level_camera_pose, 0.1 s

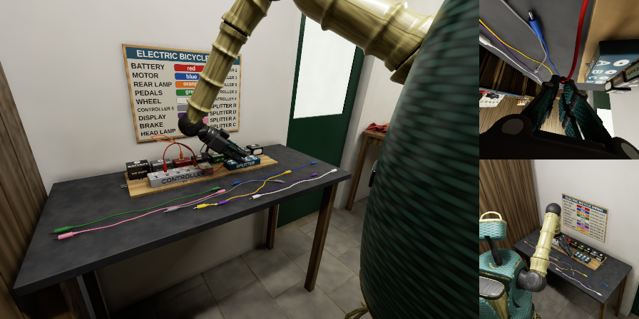R 10 303 801, 76 59 28, -23 -16 96, 11. Base. Camera 408, 1 37 93, 100 -3 0
R503576450576559528477484596011 B500500500

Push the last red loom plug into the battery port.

R495573443570568523489478597006
